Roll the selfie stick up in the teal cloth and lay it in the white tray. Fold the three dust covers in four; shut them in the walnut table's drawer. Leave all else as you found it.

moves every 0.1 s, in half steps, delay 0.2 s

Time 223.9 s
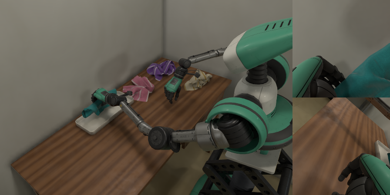C537 R533707512500600500432500427013t515527624i515566625m507544574r490540566l479539560e627649553 L424705512453582532556556439028t516482626i520438627m503441627r488444622l473449609e513675415

hold
hold
hold
hold
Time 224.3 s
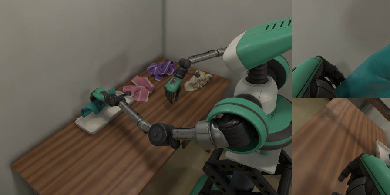C537 R533707512500600500432500427013t515527624i515566625m507544574r490540566l479539560e627649553 L424705512452581533555558439028t517482626i520439627m504441627r488444622l473449609e513674416

hold
L505502496
L510506494
L514510492
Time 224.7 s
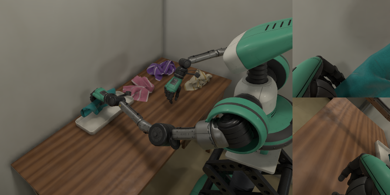C537 R533707512500600500432500427013t515527624i515566625m507544574r490540566l479539560e627649553 L424705512452581533555557439028t517482626i520439627m504441627r488444622l473449609e513675416

L517512491502500501500
L518514489
L519514487
L519510487
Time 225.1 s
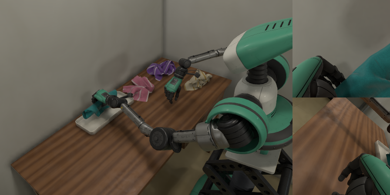C537 R533707512500600500432500427013t515527624i515566625m507544574r490540566l479539560e627649553 L426708511451581533555558440028t517482626i520439627m504441627r488444622l473449609e514678413

L521508487
L521504487
L522502485
L522500485
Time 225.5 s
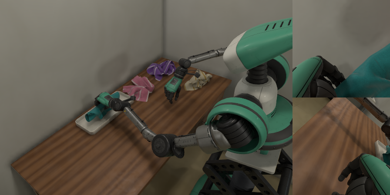C537 R533707512500600500432500427013t515527624i515566625m507544574r490540566l479539560e627649553 L430710508451581534555558440028t517482626i520439627m504441627r488444622l473449609e516684409

L522500485e504514472
L520500484
L522500485
L523500483
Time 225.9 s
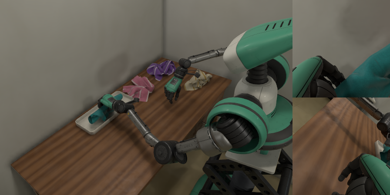C537 R533707512500600500432500427013t515527624i515566625m507544574r490540566l479539560e627649553 L435711505451581533555558440028t517482626i520439627m504441627r488444622l473449609e518688403

L522500485
L522500485
L522500485
L522502485
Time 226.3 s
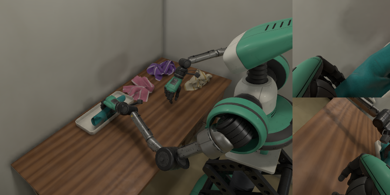C537 R533707512500600500432500427013t515527624i515566625m507544574r490540566l479539560e627649553 L440711501451581533555558440028t517482626i520439627m504441627r488444622l473449609e520691398

L522502485
L520504484
L520504484
L522504485
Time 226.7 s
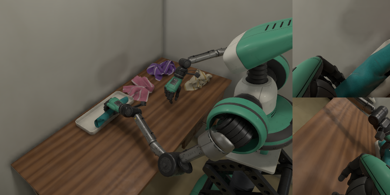C537 R533707512500600500432500427013t515527624i515566625m507544574r490540566l479539560e627649553 L445712498451581533555558440028t517482626i520439627m504441627r488444622l473449609e522694393

L520502486
L511502492
hold
L493502505
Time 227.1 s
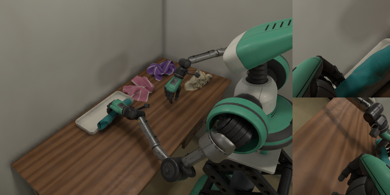C537 R533707512500600500432500427013t515527624i515566625m507544574r490540566l479539560e627649553 L449713494451581534555558440028t517482626i520439627m504441627r488444622l473449609e525696389

L484500512
L480498516
L480500516
L480500516
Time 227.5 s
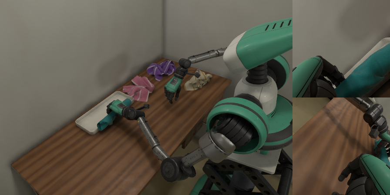C537 R533707512500600500432500427013t515527624i515566625m507544574r490540566l479539560e627649553 L448713496451581534555558440028t517482626i520439627m504441627r488444622l473449609e524696391

L479500513
L479502513
L480502516
L480502516
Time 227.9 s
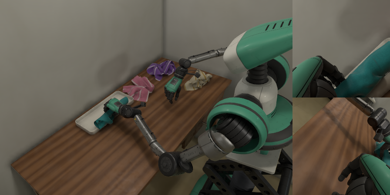C537 R533707512500600500432500427013t515527624i515566625m507544574r490540566l479539560e627649553 L443713499451581533555558440028t517482626i520439627m505441627r488444622l473449609e522693395

L480502514498500499500
L482504515497500496500
L480504514497500496500
L481506513497500496500
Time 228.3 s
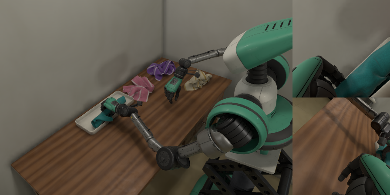C537 R533707512500600500432500427013t515527624i515566625m507544574r490540566l479539560e627649553 L438715503452581533555557439028t517483626i520439627m505441627r488444622l473449609e520691400

L484506512497500496500
L490502506
L496498503
hold
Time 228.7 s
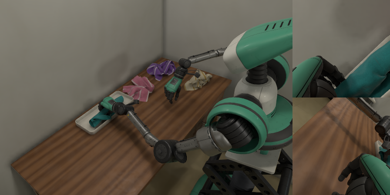C537 R533707512500600500432500427013t515527624i515566625m507544574r490540566l479539560e627649553 L434716506454583531557554438028t517483626i520439627m505441627r488444622l473449609e518687406

L500498500
hold
hold
L500498500497500496500
L500498500495500493500
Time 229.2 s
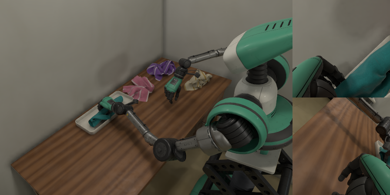C537 R533707512500600500432500427013t515527624i515566625m507544574r490540566l479539560e627649553 L434717506455583531557554438028t517483626i520439627m505441627r488444622l473449609e518686406

L499498502492500489500
L499502502489500487500
L499500502490500485500e481468513
L499500502488500484500
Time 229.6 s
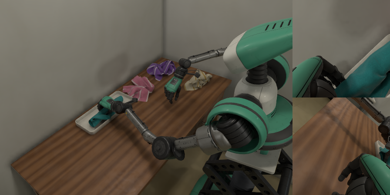C537 R533707512500600500432500427013t515527624i515566625m507544574r490540566l479539560e627649553 L434717506459587528560549436028t517483626i520439627m505441627r488444622l473449609e516684407

L497500501488500484500
L498504503486502483500
L498502503489502482500
L498500503488500484500
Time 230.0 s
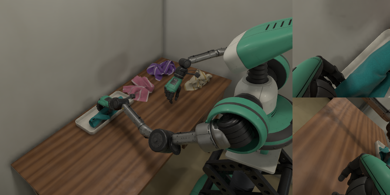C537 R533707512500600500432500427013t515527624i515566625m507544574r490540566l479539560e627648553 L434718506471594519565534432028t517482626i520439627m505441627r488444622l473449609e512675413

L499500502489500487500
L499498502492500489500
hold
L500498500
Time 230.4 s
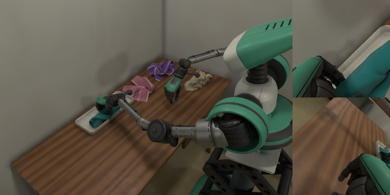C537 R533707512500600500432500427013t515527624i515566625m507544574r490540566l479539560e627648553 L433719507480597512567522430028t517482626i520439627m505441627r488444622l473449609e512670418

L500498500498500499500
hold
hold
L501500498
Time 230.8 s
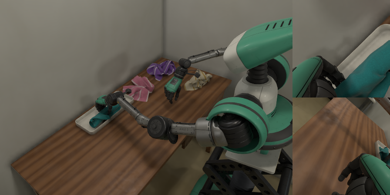C537 R533707512500600500432500427013t515527624i515566625m507544574r490540566l479539560e627648553 L433719507483598510568519429028t517482626i520439627m505441627r488444622l473449609e512668420

hold
L499502497
L501504498
L500506500
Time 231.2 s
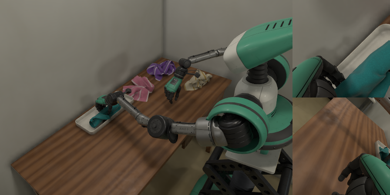C537 R533707512500600500432500427013t515527624i515566625m507544574r490540566l479539560e627648553 L433719507483598510568518429028t517482626i520439627m505441627r488444622l473449609e512668420

L500506500
L500506500
L501508498
L501506498
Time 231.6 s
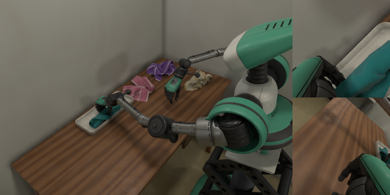C537 R533707512500600500432500427013t515527624i515566625m507544574r490540566l479539560e627648553 L433721507483598510568518429028t517482626i520439627m505441627r488444622l473449609e512668421

L501508498
L500498500
hold
hold
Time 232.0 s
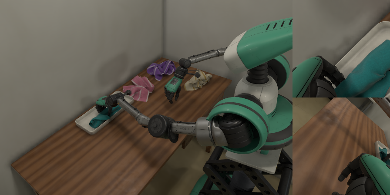C537 R533707512500600500432500427013t515527624i515566625m507544574r490540566l479539560e627648553 L433721506483598509568518429028t517482626i520438627m505441627r488444622l473449609e512668421

hold
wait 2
Lt500465491i500518494m500510496r500501499l499498500
L503498499502498501500t499479496i501505498m499498498r500492500l498488502
Lt498497499i501488499m499485499r500480500l498479502
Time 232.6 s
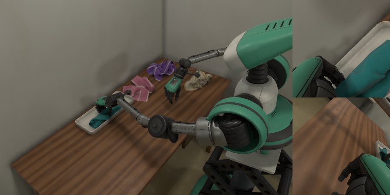C537 R533707512500600500432500427013t515527624i515566625m507544574r490540566l479539560e627648553 L433721506483598509568518429028t517482626i520438627m505441627r488444622l473449609e512668421

L501500498500500500500t498505499i501485499m500481498r500477500l501472499
Lt499509499i500484498m501482498
L500498500m500491499l501489498
Lt500503500i500496500l501497499
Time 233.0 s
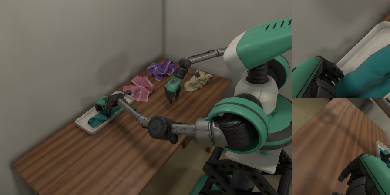C537 R533707512500600500432500427013t515527624i515566625m507544574r490540566l479539560e627648553 L434721506483598510569519430036t515479625i521428626m504428626r487426622l471428611e512669420

Lm500501500
Li500501500
hold
hold
hold
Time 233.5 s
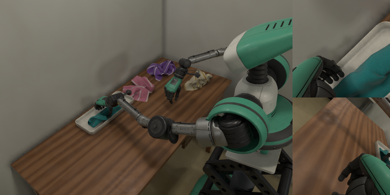C537 R533707512500600500432500427013t515527624i515566625m507544574r490540566l479539560e627648553 L433721506483598510569519430053t515487625i521420625m504420625r487419622l473417609e512669421

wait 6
L500488500
L501476498
L504464497502498501500
L507458495503498502500
L513452489505494503500
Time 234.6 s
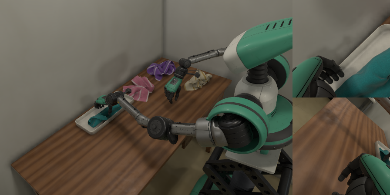C537 R533707512500600500432500427013t515527624i515566625m507544574r490540566l479539560e627648553 L434718506483598510569519430053t515487625i521420625m504420625r487419622l473417609e512669420

L520452484507492504500
L525454480510490503500
L528458479511488504500
L524466481510488506500
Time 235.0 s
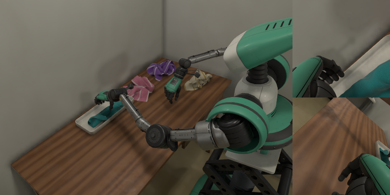C537 R533707512500600500432500427013t515527624i515566625m507544574r490540566l479539560e627648553 L437706503479597515572525436053t515487625i521419625m504420625r487419622l473417609e510674409

L520474486507490504500
L511484492503494502500
L505492496502498501500
L501496498
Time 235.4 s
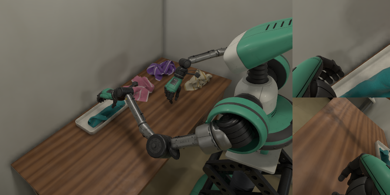C537 R533707512500600500432500427013t515527624i515566625m507544574r490540566l479539560e627648553 L441701500475595519576531443053t515487625i521419625m504420625r487419622l473417609e511678404

hold
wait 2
Lt505497500i500496500m500499501
Lt530482498i501484499m500490502r500496500l500499500
Lt550459486i503463491m500468502r499485500l497491498
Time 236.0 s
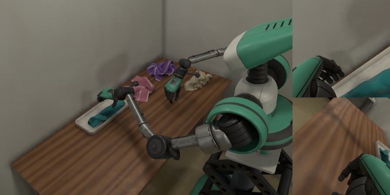C537 R533707512500600500432500427013t515527624i515566625m507544574r490540566l479539560e627648553 L441700500475595519576532443053t515487625i521419625m504420625r487419622l473417609e511678403

Lt548440468i504452481m500441486r497461494l493480493
Lt519432456i504457475m500446480r496447480l491473487
Lt489445462m500468482r496456477l491473482
Lt484470479i502489490m500489491l494481485
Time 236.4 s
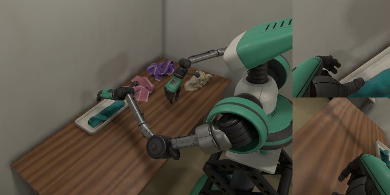C537 R533707512500600500432500427013t515527624i515566625m507544574r490540566l479539560e627648553 L441700500475595519576531443051t565450612i524383617m504385626r486401622l470408607e511678403

Lt491490493i501495495m500492492r499491492
Lt495497499l499495495
L503506499t496498500
L506518497502500501500m500498498l500498498
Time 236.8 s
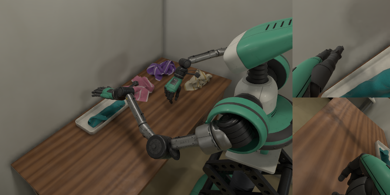C537 R533707512500600500432500427013t515527624i515566625m507544574r490540566l479539560e627648553 L441700500475595519576532443029t559398575i527357598m504352607r482357599l461380588e511678403

L510534494t501500499
L514548492503500502500t501500500
L517556491503502504500t499500500
L517560491503502504500t499500500e514524478
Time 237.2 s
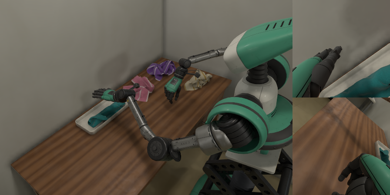C537 R533707512500600500432500427013t515527624i515566625m507544574r490540566l479539560e627648553 L443704500474595520576532443030t556396575i527356597m504347602r482355598l460377585e512680401

L517562491503502504500t498499500
L519562490503500504500
L517558491503500504500
L513548493t501500500
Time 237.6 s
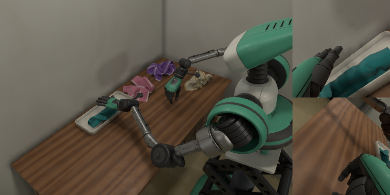C537 R533707512500600500432500427013t515527624i515566625m507544574r490540566l479539560e627648553 L446717498472593522574536443030t556397574i527356597m504347602r482355598l460377585e515686397

L510534494
L506520497502500501500t499500500
Lt497499500
hold
